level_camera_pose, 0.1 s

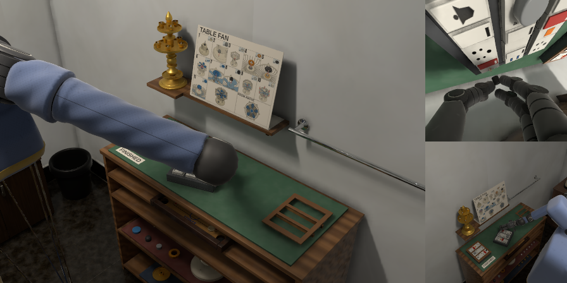R 4 1135 1581, 21 57 79, -77 -40 49, 2, tips 0 -13 176, 15 15 178, -15 8 177. Base. Camera 1238, -1 56 83, 100 1 0
R501784645521557579423460549002t500500500i500500500m500500500 B500500500

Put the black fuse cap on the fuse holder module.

R501784646521557579423460550000t500503499i500494498m500499500
